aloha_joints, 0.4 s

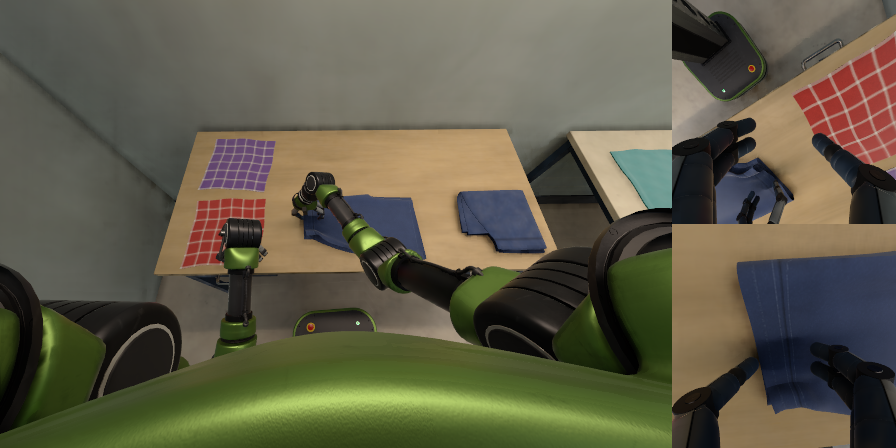R joints -27 23 60 34 -69 108, 545 67 864, 0 -7 -100, 0 -100 7, 56, tips 0 -37 146, 12 36 147, -12 36 147. L joints -5 -19 129 -32 -85 -129, 375 252 993, 0 0 -100, 65 76 0, 61, tips 0 40 146, 12 -38 147, -12 -38 146. Torso joints 757. Base. Camera 94 -4 1741, 42 -3 -91, -8 -100 0
[-0.094, -0.331, 2.260, -0.556, -1.491, -2.258, 0.48, 0.000, 0.040, 0.146, 0.012, -0.038, 0.147, -0.012, -0.038, 0.146, -0.466, 0.405, 1.049, 0.593, -1.203, 1.891, 0.44, 0.000, -0.037, 0.146, 0.012, 0.036, 0.147, -0.012, 0.036, 0.147, 0.757, 0.000, 0.000, 0.000]

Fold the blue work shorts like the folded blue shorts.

[-0.094, -0.331, 2.260, -0.556, -1.491, -2.258, 0.48, 0.000, 0.040, 0.145, 0.012, -0.038, 0.146, -0.012, -0.038, 0.146, -0.473, 0.424, 0.982, 0.602, -1.160, 1.868, 0.44, 0.000, -0.037, 0.146, 0.012, 0.036, 0.147, -0.012, 0.036, 0.147, 0.757, 0.000, 0.000, 0.000]
